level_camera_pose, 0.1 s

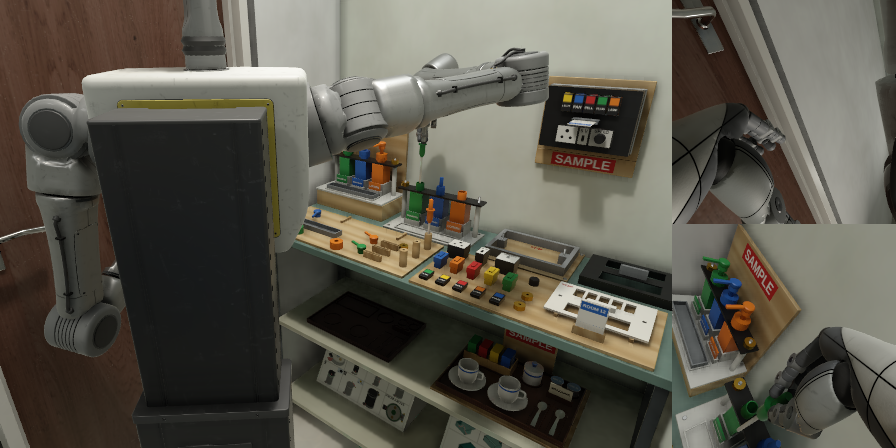R 270 303 1400, -2 100 -1, 5 1 100, 6, tips 17 39 135, 26 62 136, 7 62 135, -11 43 72. L -529 171 877, -32 -90 -30, 94 -35 6, 104, tips 9 10 133, 25 -112 135, 6 -113 135, -11 -113 131. Base. Camera 612, 0 39 92, 100 0 0
R567576600498600499505501600006t500500500i500500500m500500500r500500500 L368543469468410470594465506104t500500500i500500500m500500500r500500500 B500500500

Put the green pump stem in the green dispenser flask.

R570575610500600500513500599004t500502499m501500500
